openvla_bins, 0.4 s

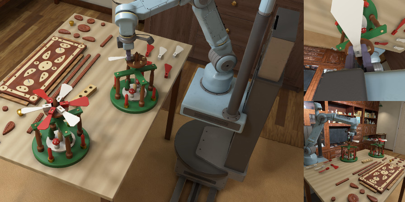R -96 -184 1517, 0 71 70, -18 -69 70, 15. Base. Camera 1163, 8 -72 -69

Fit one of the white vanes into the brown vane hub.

127 133 134 128 128 128 0 128 128 128
